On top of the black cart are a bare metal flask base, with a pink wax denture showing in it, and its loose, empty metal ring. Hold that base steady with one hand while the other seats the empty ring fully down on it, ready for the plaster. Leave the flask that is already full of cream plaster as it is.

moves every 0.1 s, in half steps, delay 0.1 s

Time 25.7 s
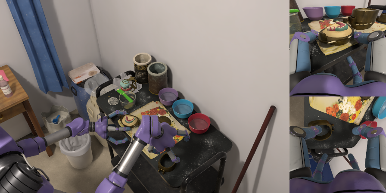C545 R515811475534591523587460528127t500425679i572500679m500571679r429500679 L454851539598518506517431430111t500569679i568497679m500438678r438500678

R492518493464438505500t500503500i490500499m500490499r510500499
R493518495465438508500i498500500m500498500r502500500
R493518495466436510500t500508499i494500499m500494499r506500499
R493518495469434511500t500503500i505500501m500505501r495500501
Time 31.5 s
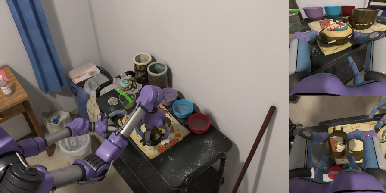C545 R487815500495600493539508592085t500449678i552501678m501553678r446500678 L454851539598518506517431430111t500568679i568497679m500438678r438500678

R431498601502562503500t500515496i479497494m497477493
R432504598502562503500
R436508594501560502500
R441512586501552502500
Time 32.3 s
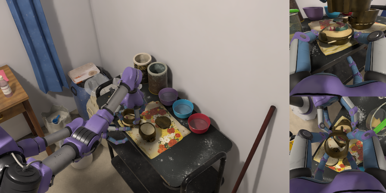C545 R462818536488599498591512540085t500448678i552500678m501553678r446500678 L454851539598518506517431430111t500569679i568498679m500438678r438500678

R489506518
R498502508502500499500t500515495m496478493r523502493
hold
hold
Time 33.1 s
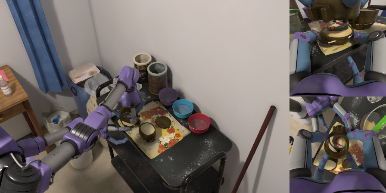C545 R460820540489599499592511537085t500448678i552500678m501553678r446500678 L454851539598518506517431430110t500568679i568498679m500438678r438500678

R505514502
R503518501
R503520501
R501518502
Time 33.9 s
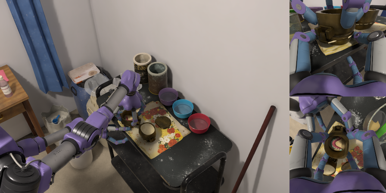C545 R460828540489599499592511538085t500448678i552500678m501553678r446500678 L454851539598518506517431430110t500568679i568498679m500438678r438500678

R500510500
R500512500
R502514499
R502516499i480498494m495479494r523504493
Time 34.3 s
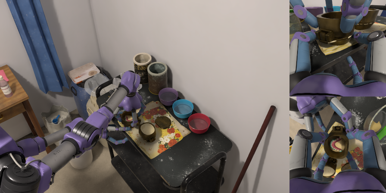C545 R460829540489599499592511538085t500447678i551499678m500552678r446499678 L454851539598518506517431430110t500568679i568497679m500438678r438500678

R501518497
hold
Ri479501493m500479494r523502493
hold
hold
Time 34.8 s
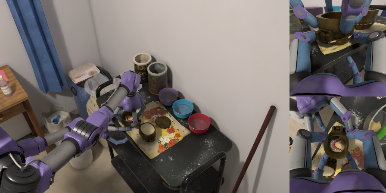C545 R461829540488599499592511538085t500447678i551499678m501552677r446498678 L454851539598518506517431430110t500568679i568497679m500438678r438500678

hold
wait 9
R499514498
R499508498
R499502498
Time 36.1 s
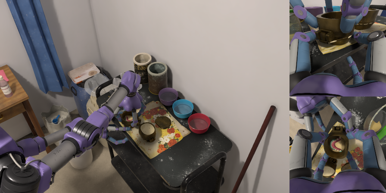C545 R461829540488599499592511538085t500447678i551499678m501552678r446499678 L454851539598518506517431430110t500568679i568497679m500438678r438500678

R499496498
R500492500
R500490500
hold
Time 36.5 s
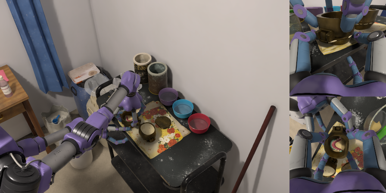C545 R460828540489599499592511538085t500448678i552500678m501553678r446500678 L454851539598518506517431430111t500569679i568498679m500438678r438500678

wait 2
Rm498477493r523499494 Lt500499500i497502500m500497501r497500501
Lt500506500i506502500m500489501r489500501
R501496502 Lt500515500i516502500m500479501r479500501
Lt500517500i518501500m500478500r478500500
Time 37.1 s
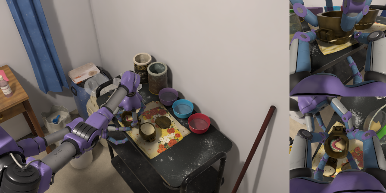C545 R460828540489599499592511538085t500448678i551500678m501553678r446499678 L454851539598518506517430430120t500572679i570499680m500432679r432500679

R500498500 Li515500499m500485499r485500499
Li507500499
hold
R500494500m500477493r524501493
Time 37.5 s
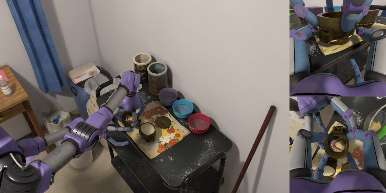C545 R460828540489599499592511538085t500448678i551501678m500553678r446499679 L454851539598518506517430430153t500587679i587500679m500414679r414500679

R500492500
R502486499
R503476498 L497500499
R506464494500502500500 L493500499
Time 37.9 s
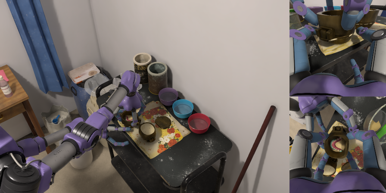C545 R461826540489599499592511538085t500448678i552500678m501553678r446499679 L454851539598518506517430430153t500587679i587500679m500413679r413500679

R512450489500506500500 L487500498
R518434483500508500500 L481498499
R528428473500512500500 L472498500
R538428465500516500500 L461498499
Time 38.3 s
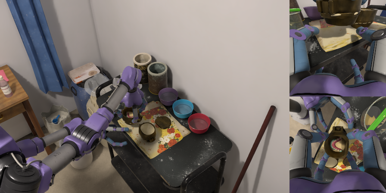C545 R464816537489599501594510534085t500448678i552500678m501553678r446499679 L451851539598518506517430430153t500587679i587500679m500413679r413500679

R549436452497522499500 L448500497
R562444442497528499500 L441498497
R571460430497534499500 L433498494
R582472422498538501500 L428498495
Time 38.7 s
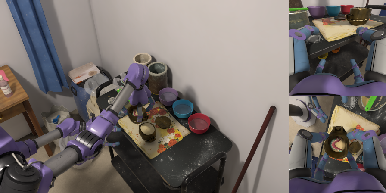C545 R477803525490599503599509513085t500448678i552500678m501553678r446500679 L438851538598518506517430430153t500587679i587500679m500413679r413500679

R586482417498540501500 L434498496
R590486415498542501500 L446498498
R589494413498544501500 L462498498
R589496413500546500500 L476498498
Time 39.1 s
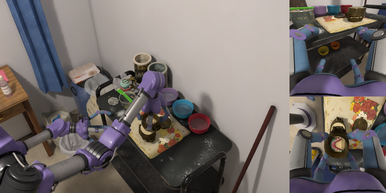C545 R495801507491599506598510482085t500448678i552500678m501553678r446500679 L426850537598518506517430430154t500587679i587500679m500413679r413500679

R587500414500546500500
R585504418500544500500 L497500499
R579510423500540500500
R569518431500536500500
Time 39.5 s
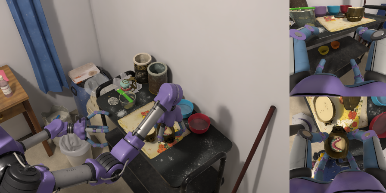C545 R513803490493599509587511452085t500448678i552500678m501553678r446500679 L424850537598518506517430430154t500587679i587500679m500413679r413500679

R557528442500528500500
R548536455500522500500t500514496i479499493m498477492r524500492
R534546467500514500500
R523554476
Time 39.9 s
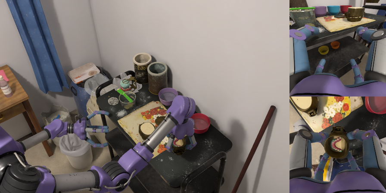C545 R524811479493599510577511437085t500448678i552500678m501553678r446499679 L424850537598518506517430430154t500587679i587500679m500413679r413500679

R516558484
R512556489
R507548492
R505540493
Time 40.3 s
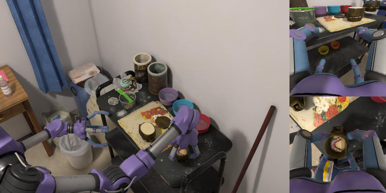C545 R527823477493599510577512437085t500448678i552500678m501553678r446499679 L424850537598518506517430430154t500587679i587500679m500413679r413500679

R502528496
R502518499
R501508502
R500504500
